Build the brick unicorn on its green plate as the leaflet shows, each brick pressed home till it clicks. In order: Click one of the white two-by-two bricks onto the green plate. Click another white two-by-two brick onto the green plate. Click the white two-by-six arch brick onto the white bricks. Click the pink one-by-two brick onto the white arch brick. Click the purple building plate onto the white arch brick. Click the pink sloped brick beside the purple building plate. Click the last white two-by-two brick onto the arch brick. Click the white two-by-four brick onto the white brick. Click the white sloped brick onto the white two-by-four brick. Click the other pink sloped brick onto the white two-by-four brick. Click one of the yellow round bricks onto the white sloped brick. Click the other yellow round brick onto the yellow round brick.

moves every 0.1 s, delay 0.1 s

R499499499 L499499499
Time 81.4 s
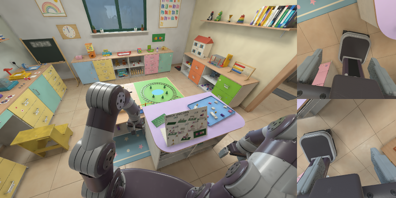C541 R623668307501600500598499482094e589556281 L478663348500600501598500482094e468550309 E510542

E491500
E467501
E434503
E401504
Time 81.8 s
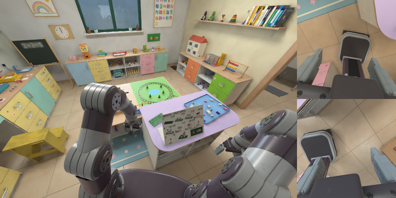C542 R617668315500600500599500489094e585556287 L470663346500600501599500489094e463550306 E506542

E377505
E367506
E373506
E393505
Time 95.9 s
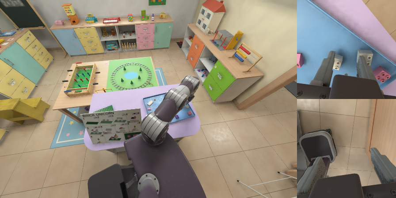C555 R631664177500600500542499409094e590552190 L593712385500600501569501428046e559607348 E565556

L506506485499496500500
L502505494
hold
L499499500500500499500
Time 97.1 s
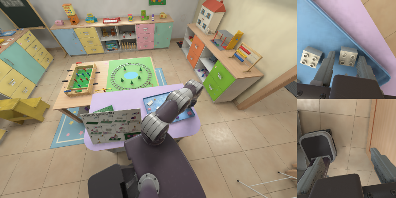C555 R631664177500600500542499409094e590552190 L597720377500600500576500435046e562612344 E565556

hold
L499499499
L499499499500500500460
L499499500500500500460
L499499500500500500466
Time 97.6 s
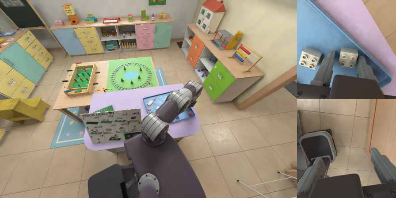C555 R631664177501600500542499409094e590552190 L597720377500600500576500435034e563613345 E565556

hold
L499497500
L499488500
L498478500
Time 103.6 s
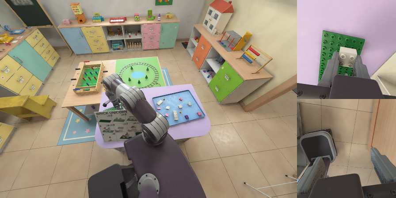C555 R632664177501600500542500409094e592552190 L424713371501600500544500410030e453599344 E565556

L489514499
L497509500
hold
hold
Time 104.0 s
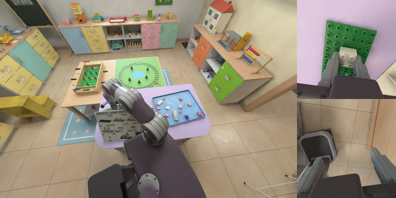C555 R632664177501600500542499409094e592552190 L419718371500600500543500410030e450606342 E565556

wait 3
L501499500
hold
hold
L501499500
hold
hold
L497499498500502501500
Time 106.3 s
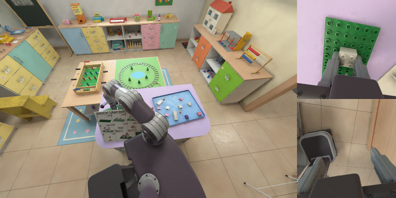C555 R632664177501600500542500409094e591552191 L417720372498600500542500409030e449609344 E565556

L501505499
L501501499
L501500499
hold
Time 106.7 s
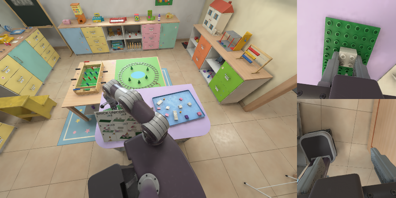C555 R632664177501600500542499409094e591552190 L417720371498600499542500409030e450608343 E565556

hold
L501500499500500500515
hold
hold
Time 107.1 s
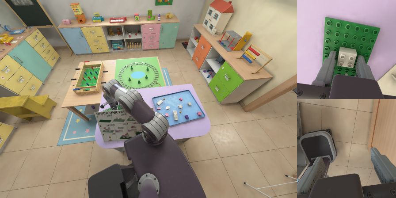C555 R632664177501600500542499409094e591552190 L418720371498600499542500409045e450608343 E565556

L500499500
L500497500
L501487500
L503478500500500499500
L514476500
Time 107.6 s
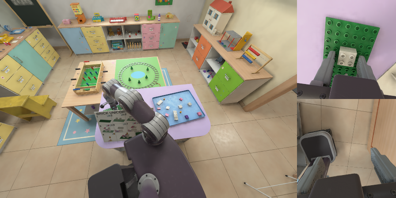C555 R632664177501600500542499409094e592552190 L418718371498600499542500409045e450606342 E565556

L527479501500500499500
L541486502500501499500
L551493502500501499500
L556498502500501499500
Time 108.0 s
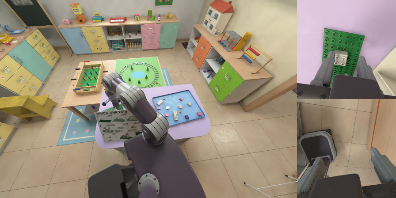C555 R632664177501600500542499409094e592552190 L428710372499600500541500409045e455595344 E565556

L557499502500501499500
L557499502
L557499502500502500500
L557499502
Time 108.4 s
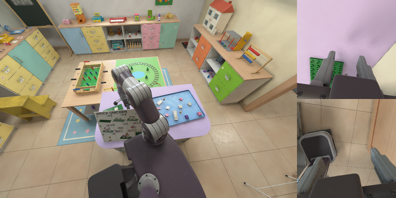C555 R632664177501600499542499409094e591552190 L452709372499600500540500408045e468589350 E565556

L556499502500501499500
L557499502500501499500
L557500502500502499500
L556500502
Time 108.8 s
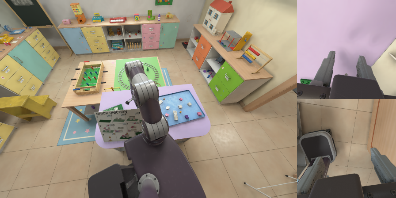C555 R632664177501600499542499409094e591552190 L477709374499600500538501408045e484586355 E565556

L556499502500501499500
L556499502
L556499503500502499500
L557500503
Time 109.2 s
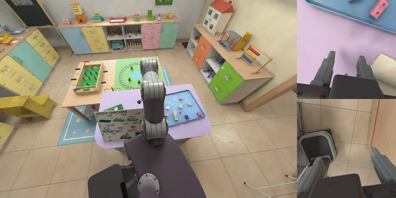C555 R632664177501600499542499409094e591552190 L501709375499600500537500407045e503585358 E565556

L557500503500501499500
L556499503500501499500
L556499503500502499500
L556500502
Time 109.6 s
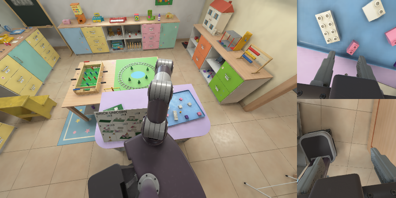C555 R631664177501600499542499409094e591552190 L526709376499600500535500406045e522585357 E565556

L556500503500501499500
L556500503500501499500
L557499503500501499500
L557499503500502499500
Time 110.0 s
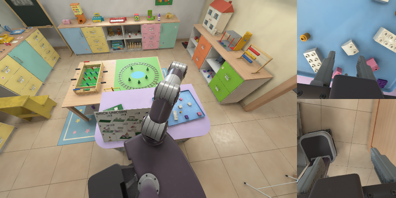C555 R631664177501600500542499409094e591552190 L550709377499600500533500406045e538588353 E565556

L556500503
L551503502
L543506502
L527511501
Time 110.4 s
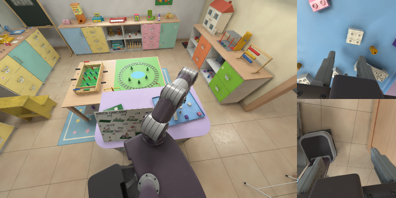C555 R631664177501600500542499409094e590552190 L573709378499600500531500405045e551594349 E565556

L511514501
L503509501
L500503500
hold
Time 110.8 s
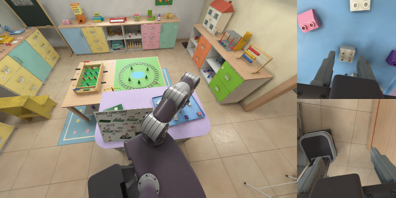C555 R631664177501600500542499409094e590552190 L581714378499600500531500405045e555601348 E565556

hold
L500499500
hold
L499503500500501500500
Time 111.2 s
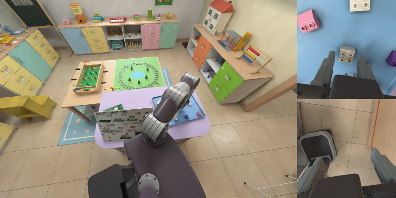C555 R631664177500600500542499409094e590552190 L581714378500600500531500405045e555601348 E565556

L499510499
L499513499501501499500
L499512499501501499500
L498508499
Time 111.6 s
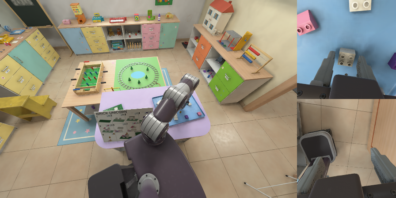C555 R631664177501600500542499409094e591552190 L581718378500600500530500405045e555604348 E565556

L499503500
hold
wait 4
L498499499
hold
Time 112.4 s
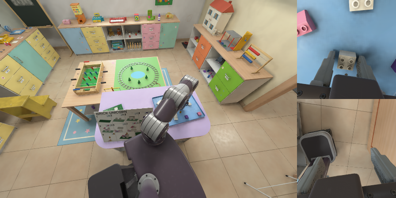C555 R631664177501600500542499409094e590552190 L581721378500600500530500404045e555606349 E565556

L499499500
hold
hold
L499499500500500500460
L499499499500500500460
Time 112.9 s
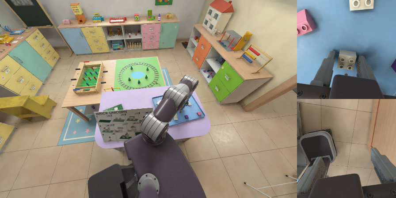C555 R631664177501600500542499409094e590552190 L581720378500600500530500404045e555606349 E565556

L499499499500500500460
L499499500500500500490
L499493500500500500490
L499483500500500500490
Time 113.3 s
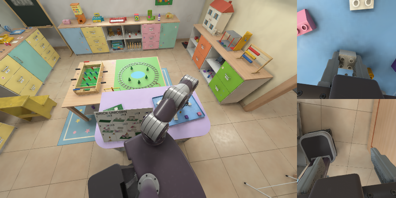C555 R631664177501600500542499409094e590552190 L580720378500600500530500404031e555606349 E565556

L494476499
L485476498
L473481497
L460488497
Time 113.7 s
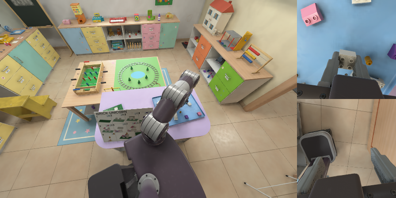C555 R631664177500600500542499409094e590552190 L576711378500600501530501404030e553597348 E565556

L450494496499499500500
L446497495
L445499495500499501500
L445499495500498501500
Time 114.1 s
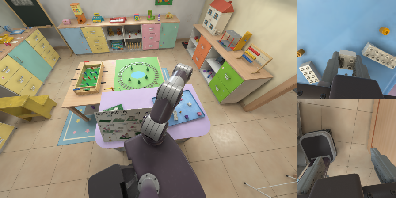C555 R631664177500600500542500409094e591552190 L555709376501600500530500405030e542589351 E565556

L446499495
L446499495500499501500
L446499495500499501500
L446499495500499501500
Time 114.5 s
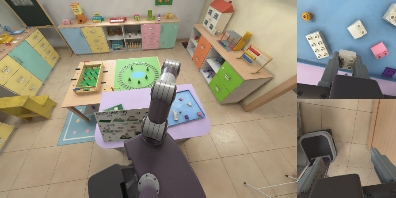C555 R631664177500600500542500409094e591552190 L532709374501600500532500405030e528585355 E565556

L446499495500499501500
L445499495500498501500
L445499496
L445499495500499500500
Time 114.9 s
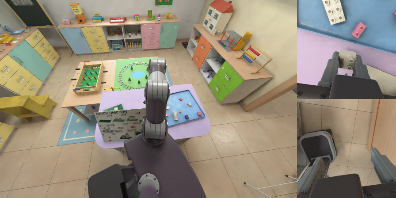C555 R632664177500600500542500409094e591552190 L509708373500600500535500406030e510584357 E565556

L446499496500499500500
L446499496
L446499495500499501500
L446499495500498501500
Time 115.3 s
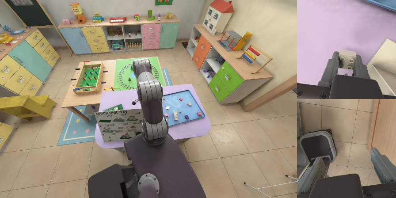C555 R632664177501600500542500409094e591552190 L486708371501600500536500407030e491584356 E565556

L445499496
L445499496500499501500
L446499495500499501500
L446499496500499501500
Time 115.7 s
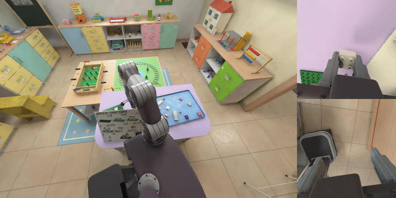C555 R632664177501600500542500409094e591552190 L462708369501600501538500407030e474585351 E565556

L445500496
L445500496500499501500
L445499496500498501500
L446499496
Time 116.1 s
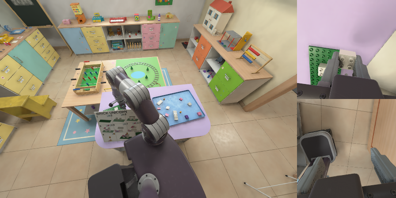C555 R632664177501600500542500409094e591552190 L439708367501600500539500408030e461588344 E565556

L446500496500499501500
L446500496
L449501496500499501500
L455504496
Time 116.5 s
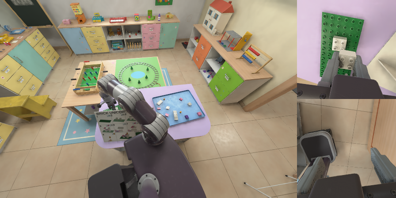C555 R632664177501600500542500409094e592552190 L416707366501600500541500409030e450595339 E565556

L467509497
L483513499
L495512500
hold
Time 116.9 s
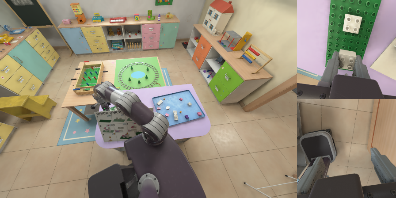C555 R632664177501600500542499409094e592552190 L404712365500600500541500409030e444605336 E565556

L500501500500500500500
L500499500
hold
L501499500
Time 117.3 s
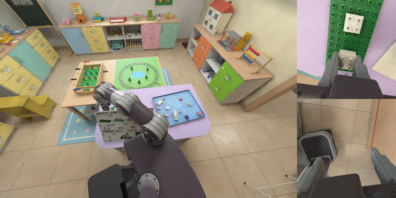C555 R632664177501600500542499409094e592552190 L404713365500600500541500409030e444607336 E565556

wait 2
L502499500
hold
L502499500
hold
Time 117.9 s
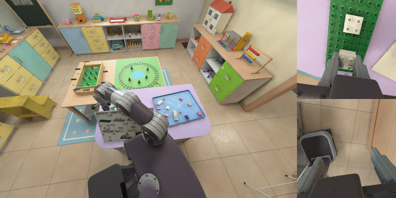C555 R632664177501600500542499409094e592552190 L404713365500600500541500409030e444607336 E565556

hold
L500502499
L501506499500499501500
L501508499
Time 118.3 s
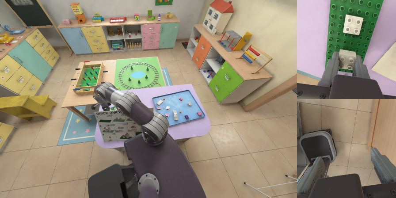C555 R632664177501600500542499409094e592552190 L404713365500600500541500409030e444608336 E565556

L501508499
L500507499
L501506500
L501506500
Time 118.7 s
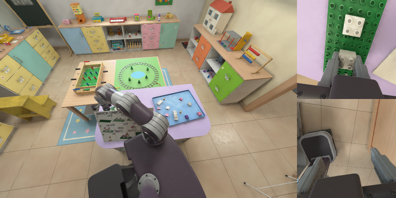C555 R632664177501600500542499409094e592552190 L404717365500600500542500409030e444611336 E565556

L501506500
L501508499
L501512499
L501512499
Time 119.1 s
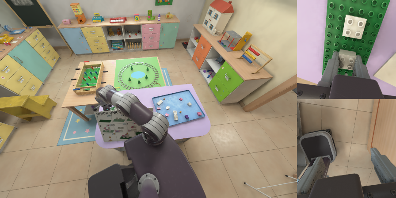C555 R632664177501600500542499409094e591552190 L404719365499600500542500409030e444613337 E565556

L501509499
L501505499
L501501499
L501500499
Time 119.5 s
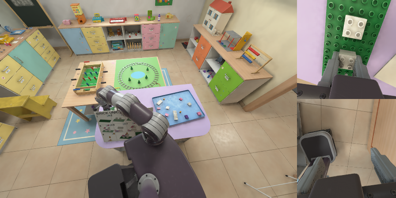C555 R632664177500600500542500409094e591552191 L404720365499600500542501409030e443614337 E565556

hold
hold
L501500499500500500515
hold
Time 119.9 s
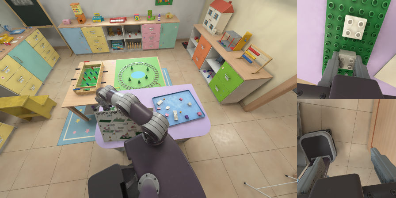C555 R632664177501600500542499409094e591552190 L404720365499600500542501409030e444613336 E565556

hold
hold
L501497500
L501489500
L503480500
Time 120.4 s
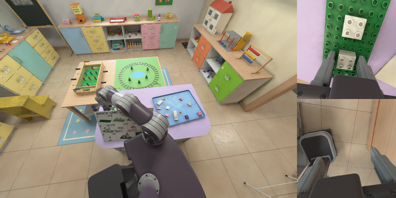C555 R632664177501600500542499409094e592552190 L404720365499600500542500409045e444613336 E565556

L512477501
L525479503500499499500
L538485505500496499500
L548492507499494499500
